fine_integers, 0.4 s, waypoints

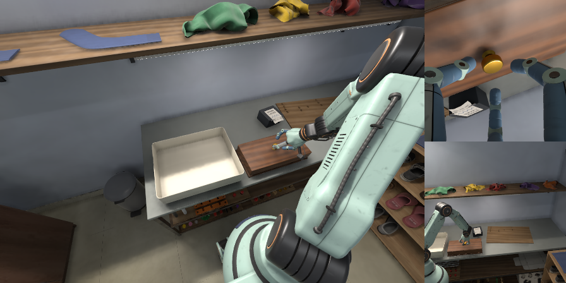R 376 -295 123, 42 20 -89, 60 66 44, 52, tips 0 -38 148, 27 16 146, -28 16 146. Base. Head -19 53. Camera 39 186 765, 57 -19 -80, -32 -95 0
37558,-29460,12297,10522,25680,5115,5197,0,-3783,14766,2749,1591,14630,-2796,1629,14647,0,0,0,-3229,9209

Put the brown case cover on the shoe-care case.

34047,-29437,16597,11119,27092,3279,4827,0,-3301,14652,2798,1666,14638,-2780,1634,14647,2,-6,1,-3226,9207
